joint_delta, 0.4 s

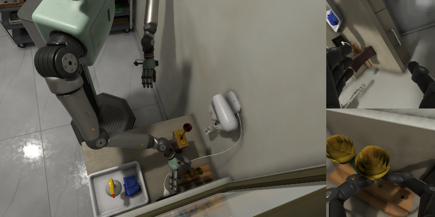R joints 26 29 -58 61 33 -39 150, 701 -380 870, 78 -43 -46, -47 -88 2, 17, tips 0 -18 129, 23 103 129, 0 17 130, -23 102 129. L joints 51 62 -110 126 -1 -24 17, 356 81 942, 33 -63 -71, 19 78 -60, 94, tips 0 57 145, 23 -55 147, 0 -55 147, -23 -55 146. Torso joints 905. Base. Camera 445 -581 2064, 2 42 -91, 96 26 14

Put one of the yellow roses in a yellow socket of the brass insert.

R510482488455518537502499t500500500i500500500m500501500r500500500 L500500500500500500500501t500500500i500500500m500500500r500500500 B500500500
